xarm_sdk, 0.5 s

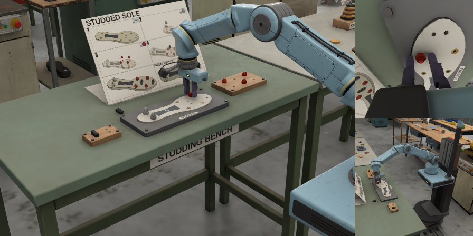R 735 90 920, 0 0 -100, -100 -6 0, 26. Base. Camera -480 1065 1608, 71 -54 -45, -62 -79 -3
arm.set_servo_cartesian([734.7, 90.2, 920.0, 179.9, 0.0, -86.7])
arm.set_gripper_position(303)
base.move(0.0, 0.0, 0.0)

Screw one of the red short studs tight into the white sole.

arm.set_servo_cartesian([726.7, 100.5, 920.0, 180.0, 0.1, -22.8])
base.move(0.0, 0.1, 0.0)
